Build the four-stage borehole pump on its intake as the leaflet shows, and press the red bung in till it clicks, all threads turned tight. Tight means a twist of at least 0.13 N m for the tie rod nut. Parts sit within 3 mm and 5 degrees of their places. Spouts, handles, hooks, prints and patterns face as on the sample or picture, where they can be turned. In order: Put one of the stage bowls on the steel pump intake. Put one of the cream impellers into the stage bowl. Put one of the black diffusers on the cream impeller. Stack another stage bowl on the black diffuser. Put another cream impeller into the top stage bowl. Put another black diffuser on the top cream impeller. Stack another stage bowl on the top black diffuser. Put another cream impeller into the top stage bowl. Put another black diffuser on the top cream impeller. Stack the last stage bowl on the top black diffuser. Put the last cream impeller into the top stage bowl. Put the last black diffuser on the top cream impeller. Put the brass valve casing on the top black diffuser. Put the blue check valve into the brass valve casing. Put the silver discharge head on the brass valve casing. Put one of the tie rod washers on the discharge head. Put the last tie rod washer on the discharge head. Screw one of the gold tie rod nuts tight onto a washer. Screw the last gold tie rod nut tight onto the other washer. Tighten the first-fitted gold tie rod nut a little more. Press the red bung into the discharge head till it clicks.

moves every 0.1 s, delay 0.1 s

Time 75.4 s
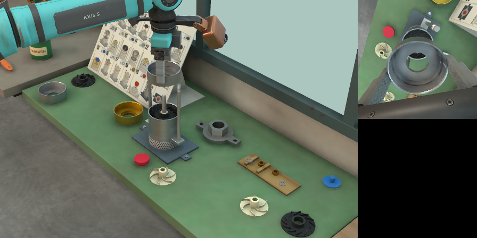C534 R488686571500600500516500599091

R498520500
R498509500
hold
hold
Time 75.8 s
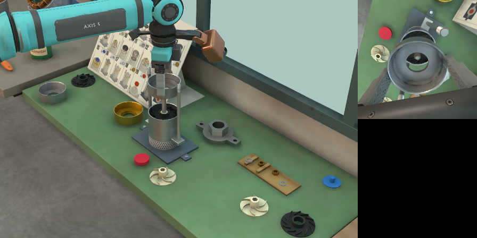C534 R488693571500600500516500599090

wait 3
R498497501
hold
R497497501
R498498501
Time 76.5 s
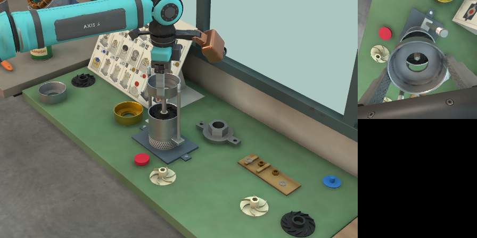C534 R488693571500600500516500599090

hold
hold
R499505500
R498512500
R498526500
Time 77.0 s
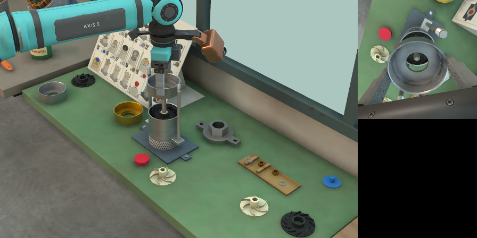C534 R488694572500600500516500599090

R498535500
R499537500
R499532500
R499522500
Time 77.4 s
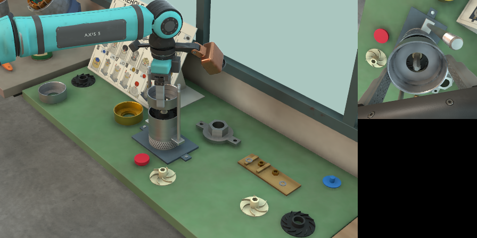C534 R488704572500600500516500599090

R498514500
hold
hold
R499499500
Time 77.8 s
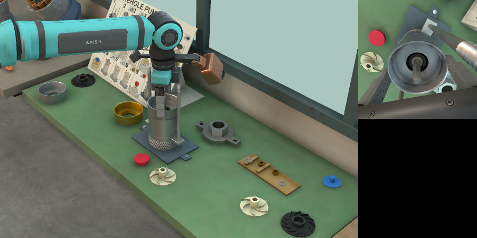C534 R487711572500600500516500599090

hold
hold
R499499500500500500510
R499499500500500500509
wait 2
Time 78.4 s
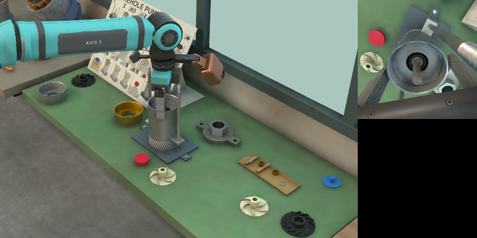C534 R488711572500600500516500599100

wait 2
R499486500
R499472498
R498456489500499500500
R498448477500498500460
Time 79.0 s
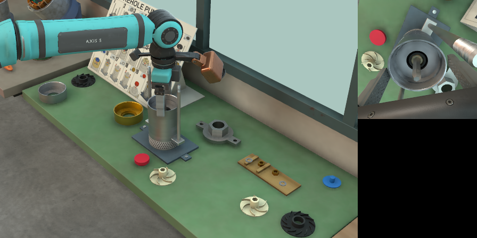C534 R488708572500600500516500599099

R498453460500498500460
R498465446500498500460
R498485436500498500460
R497504434500498500477
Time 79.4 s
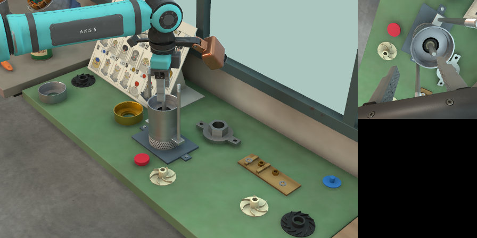C534 R487693561500600500514500599057

R498526440
R497542450
R498556463499498500500
R498563475
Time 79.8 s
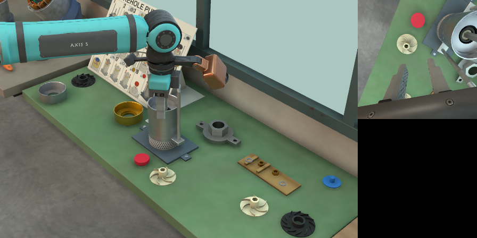C534 R487699540499600501512499599034

R498566486
R498565493500499499500
R498554498
R498540500
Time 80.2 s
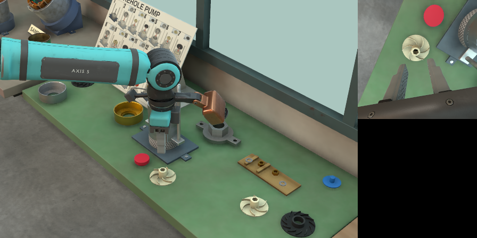C534 R487721534499600500510500599034

R498522500
R499510500
hold
hold
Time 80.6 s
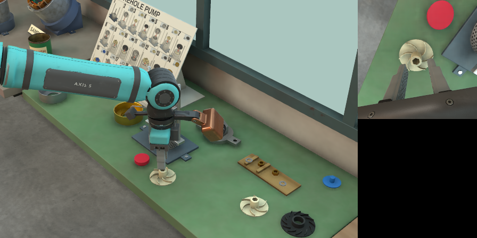C534 R487731534500600500510500600034

hold
hold
R499504500
R498510499
R498515499
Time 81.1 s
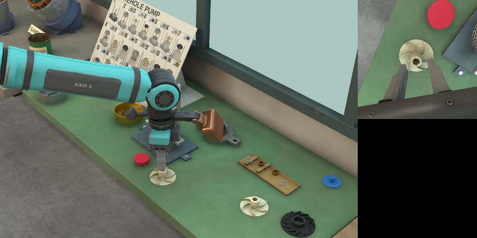C534 R487732534500600500510500600034

R498515499
R499514499
R499512499
R499508500
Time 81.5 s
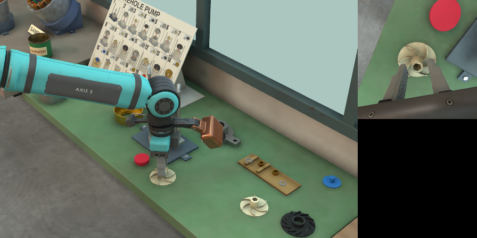C534 R487737533500600500510500600034

hold
hold
R499499500500500500480
hold
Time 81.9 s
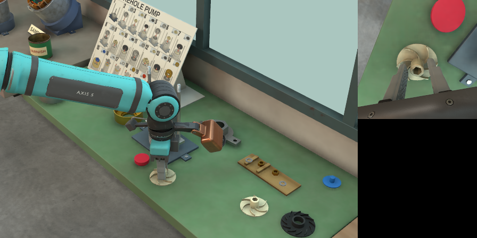C534 R487740533500600500510500600034

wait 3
R499498500500500500494
hold
hold
R498487500
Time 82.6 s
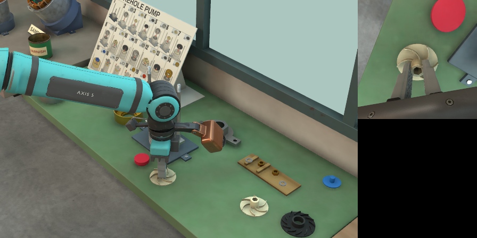C534 R487740533500600500510500600019

R497474501499501500500
R492456504499503500500
R487445508500504500500
R480439514500505500500
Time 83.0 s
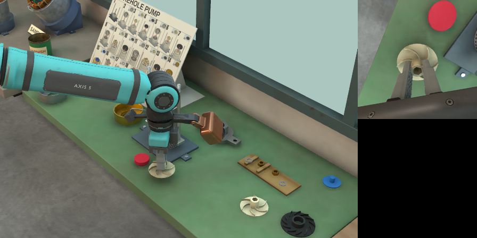C534 R486731534500600500512500599019

R476437519500506500500
R475440526500506500500
R477442532500506500500
R484446540500506500500
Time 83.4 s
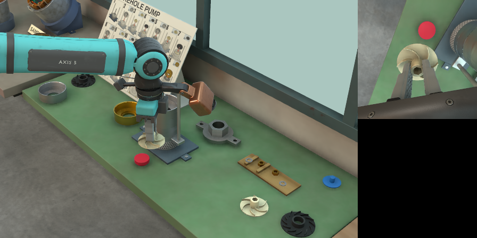C534 R479711540500600500518500598019

R494451546500507500500
R506458551500507500500
R517466554500506500500
R526478553500506500500
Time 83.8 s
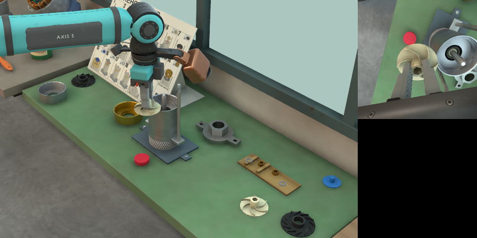C534 R478695555500600499526500597019

R529490548501505500500
R523503535501504500500
R514511521501503500500
R505511509
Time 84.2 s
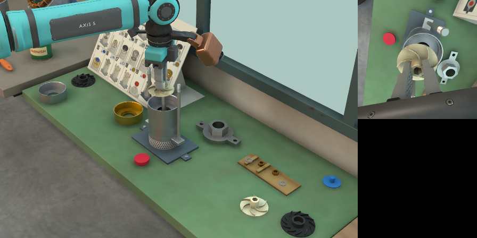C534 R486693570500600500531500595019

hold
hold
hold
hold
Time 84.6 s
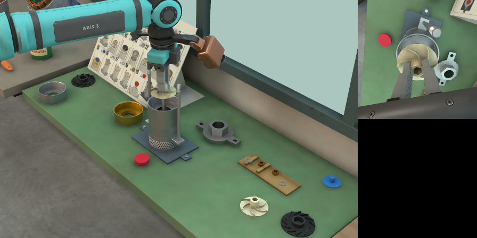C534 R487695572500600500532500595019

hold
R499501500
R499503500
R499505500
R499506500
R499506500
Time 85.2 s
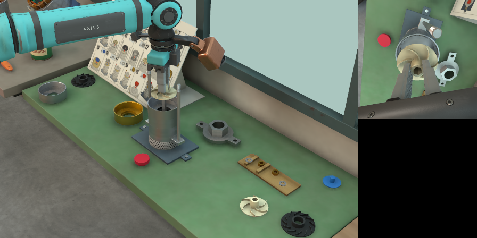C534 R487696572500600500532500595019

R499506500
R499506500
R498505500
R498503500500501500500
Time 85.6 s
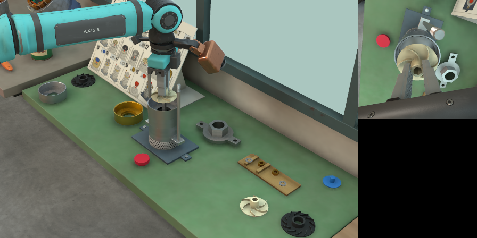C534 R487699571500600500532500595019

hold
R499499500
hold
hold
R499508500
